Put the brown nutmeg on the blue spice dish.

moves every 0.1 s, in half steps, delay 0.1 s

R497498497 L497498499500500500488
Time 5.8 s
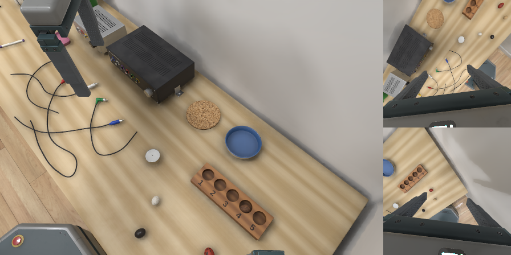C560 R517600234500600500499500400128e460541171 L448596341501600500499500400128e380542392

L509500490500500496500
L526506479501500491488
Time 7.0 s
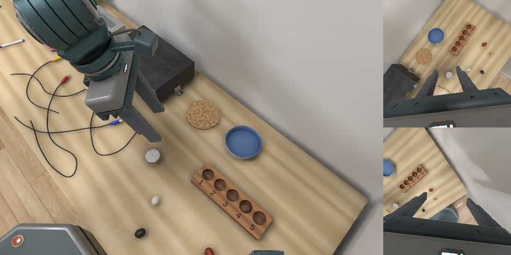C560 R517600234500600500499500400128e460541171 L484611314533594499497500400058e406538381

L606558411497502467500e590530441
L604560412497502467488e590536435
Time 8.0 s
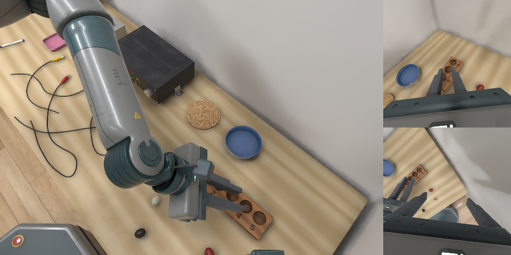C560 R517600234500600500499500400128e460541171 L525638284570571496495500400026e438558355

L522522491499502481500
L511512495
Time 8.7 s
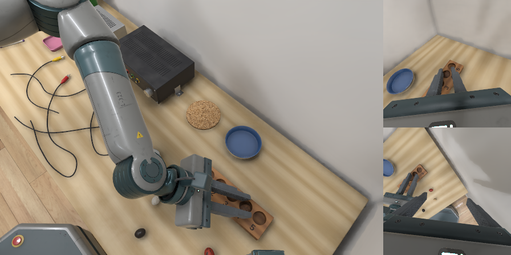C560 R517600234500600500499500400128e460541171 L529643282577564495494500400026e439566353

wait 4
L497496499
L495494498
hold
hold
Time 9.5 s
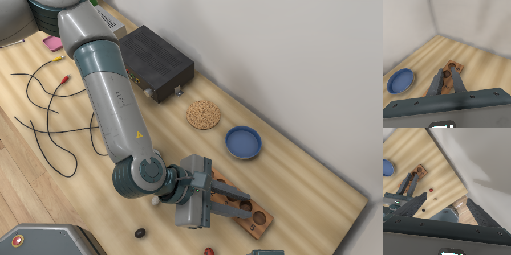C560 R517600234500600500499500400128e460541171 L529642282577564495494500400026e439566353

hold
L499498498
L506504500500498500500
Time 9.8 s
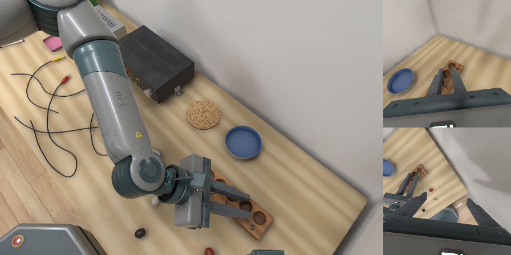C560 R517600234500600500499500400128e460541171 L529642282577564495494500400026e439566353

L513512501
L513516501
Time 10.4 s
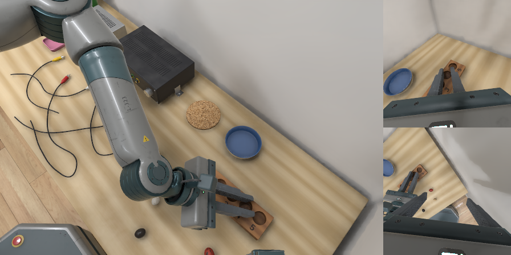C560 R517600234500600500499500400128e460541171 L532646283577564496495500400022e440568352

L497500503
L499502503
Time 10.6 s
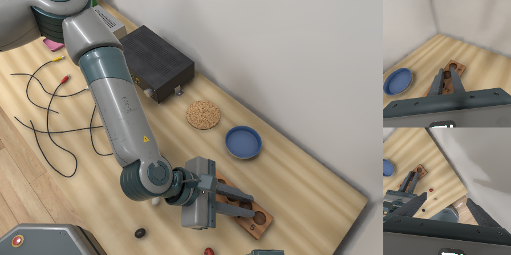C560 R517600234500600500499500400128e460541171 L532646283577564497495500400022e440569352

L498504501
hold
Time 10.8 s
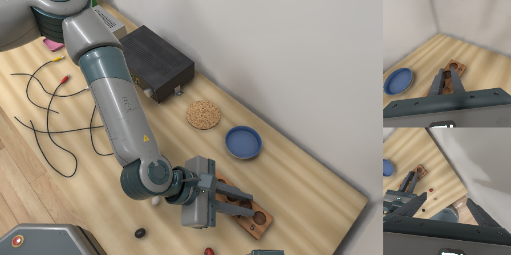C560 R517600234500600500499500400128e460541171 L532646283577564496495500400022e440569352

hold
hold
L497502499501500502497
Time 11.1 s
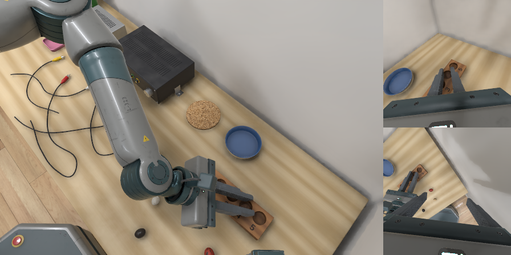C560 R517600234500600500499500400128e460541171 L532646283577564496495500400022e440569352

hold
L497500499500500500497
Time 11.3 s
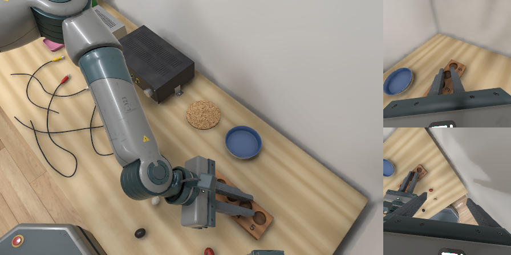C560 R517600234500600500499500400128e460541171 L532646283577564496495500400019e440569352

hold
hold
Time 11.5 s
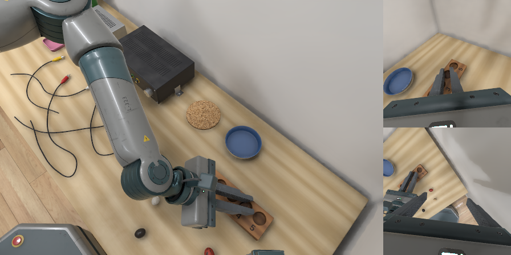C560 R517600234500600500499500400128e460541171 L532646283576564497496500400017e440569352

hold
hold
L499498498
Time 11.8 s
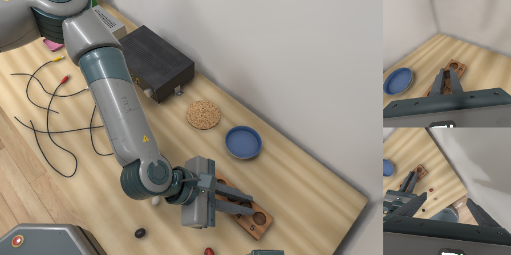C560 R517600234500600500499500400128e460541171 L532646283577564496496500400017e439569352

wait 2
L499496498
L499494498
L499492498
L499490498
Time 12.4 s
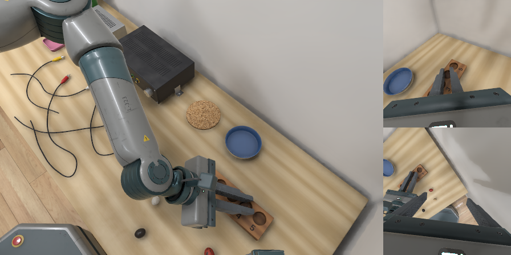C560 R517600234500600500499500400128e460541171 L532646283577564496495500400017e439569352

L499484498
L499478498e505486496
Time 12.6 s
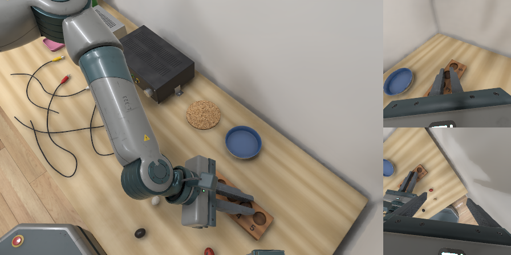C560 R517600234500600500499500400128e460541171 L532646283577564496496500400017e439568352

L500466504e503474501
L500458515
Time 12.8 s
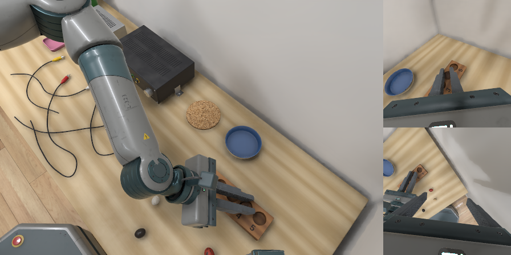C560 R517600234500600500499500400128e460541171 L532644283577564496496500400017e440567353

L500456541
L501458571
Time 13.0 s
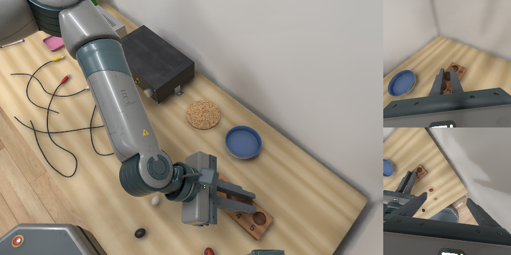C560 R517600234500600500499500400128e460541171 L532641284577564496495500400017e439565353

L503468602
L503478624e442474565
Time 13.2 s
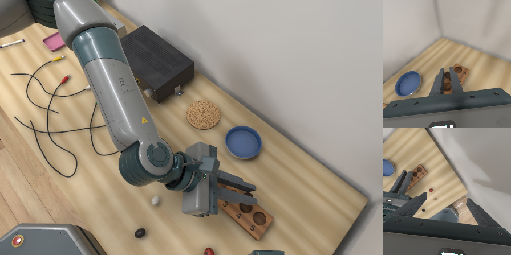C560 R517600234500600500499500400128e460541171 L532637291577564496496500400017e434562360

L505492632
L503504628
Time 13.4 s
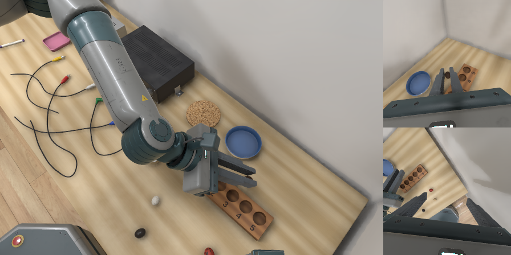C560 R517600234500600500499500400128e460541171 L533636302577564496495500400017e429560365

L503512613
L502518594
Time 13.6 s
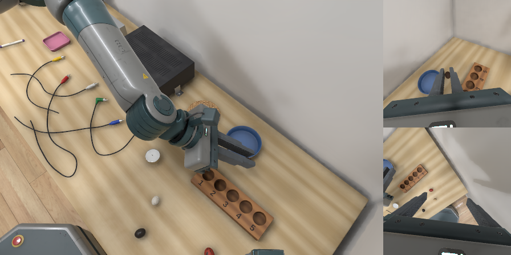C560 R517600234500600500499500400128e460541171 L533636313577564496495500400017e424560370

L501520571e479500517
L501518549e489500509
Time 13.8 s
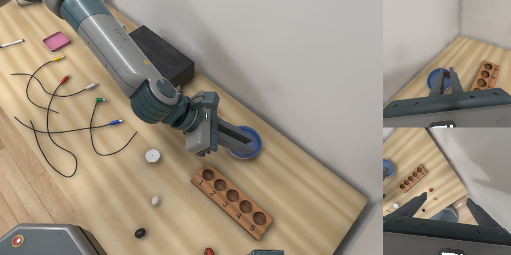C560 R517600234500600500499500400128e460541171 L534638320577564496495500400017e421560372

L501510528e500500500
Le500502500
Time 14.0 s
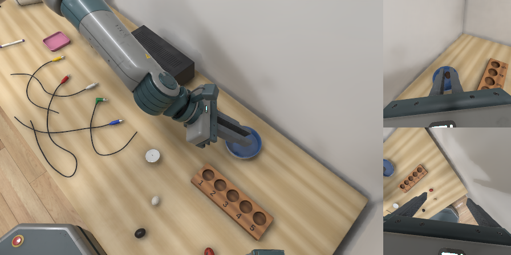C560 R517600234500600500499500400128e460541171 L534640324577564496495499400017e421560372

hold
hold
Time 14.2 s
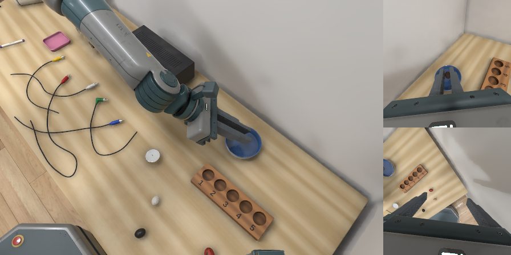C560 R517600234500600500499500400128e460541171 L534641326577564496495500400017e420560373

hold
hold
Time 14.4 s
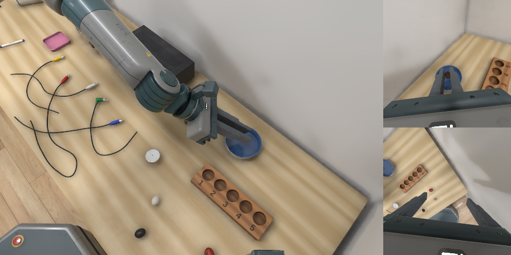C560 R517600234500600500499500400128e460541171 L534640326577564496495500400017e420560373

hold
hold
L498496496
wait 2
L498514496
L498528494
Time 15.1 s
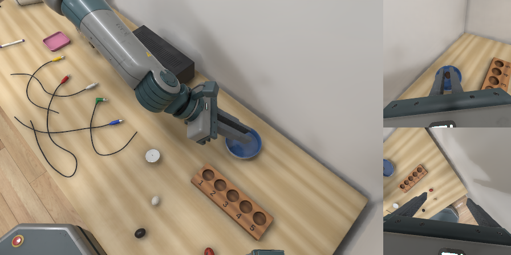C560 R517600234500600500499500400128e460541171 L534640325577564496495500400017e420560373

L497534497
L497528497
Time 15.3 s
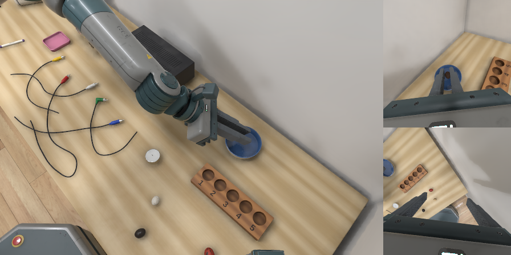C560 R517600234500600500499500400128e460541171 L534643325577564496495500400017e421562372

L497516499
hold
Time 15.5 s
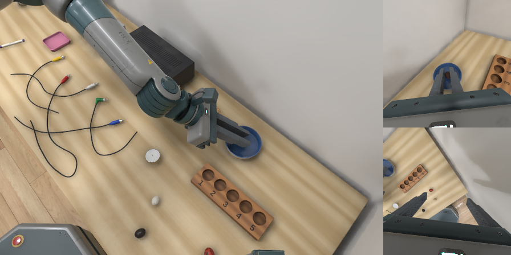C560 R517600234500600500499500400128e460541171 L534645325576564496496500400017e421563372

hold
hold
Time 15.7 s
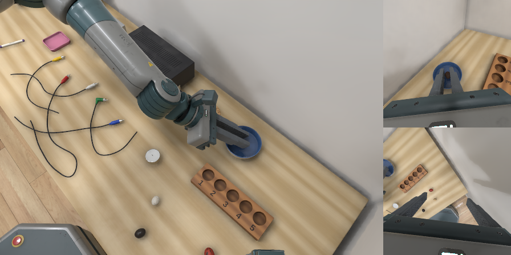C560 R517600234500600500499500400128e460541171 L534646325577564496496500400017e421564372

L498498496500500500507
hold
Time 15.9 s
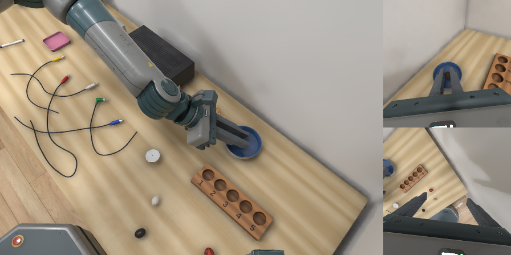C560 R517600234500600500499500400128e460541171 L534646325577564496496500400021e421564372

L497496499500500500510
L497492499
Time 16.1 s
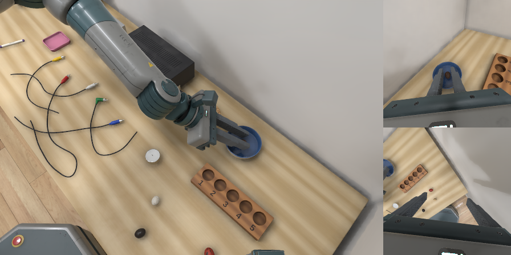C560 R517600234500600500499500400128e460541171 L534647325577564496496500400024e421564372

L497488499
L497476497
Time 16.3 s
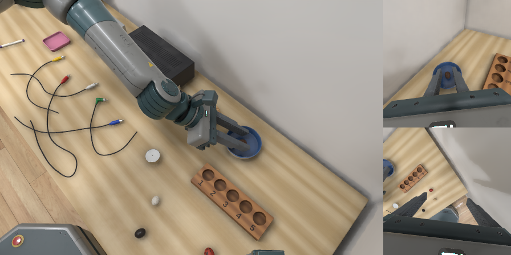C560 R517600234500600500499500400128e460541171 L534646325577564496496500400034e421564372

L493460499502500499504
L485438500
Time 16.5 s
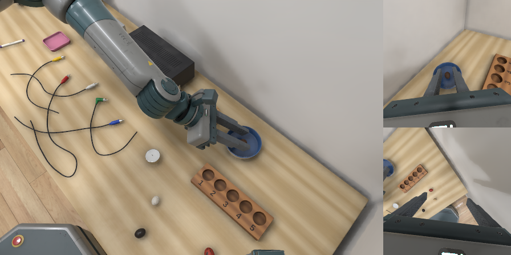C560 R517600234500600500499500400128e460541171 L534645325577564496495500400034e421563372

L476420499500500500507
L463408500e471448525
